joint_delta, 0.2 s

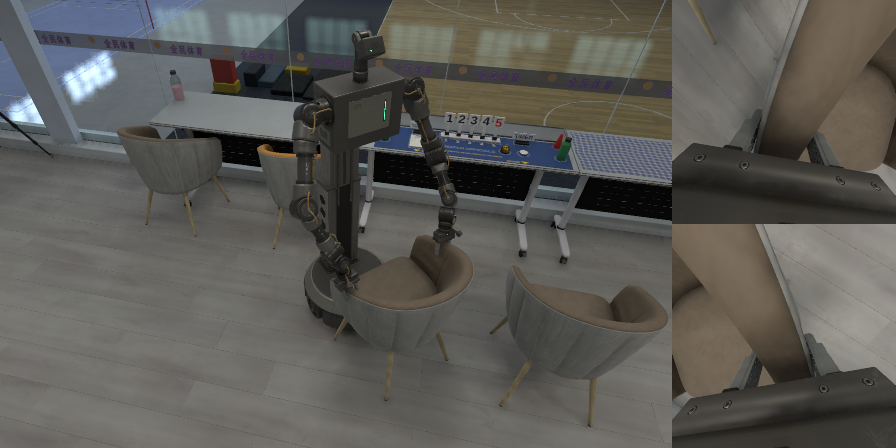R joints 31 25 -92 51 -16 -14 99, 432 -256 662, 25 17 -95, 3 -99 -17, 56. L joints 13 22 -35 50 -27 -26 53, 433 296 668, 25 -17 -95, -3 -99 16, 57. Torso joints 944. Base. Camera 1507 -967 2269, -64 37 -67, 51 86 0

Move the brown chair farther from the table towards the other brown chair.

R498508503517508496502473 L486510509536497490515474 T501 B500500500
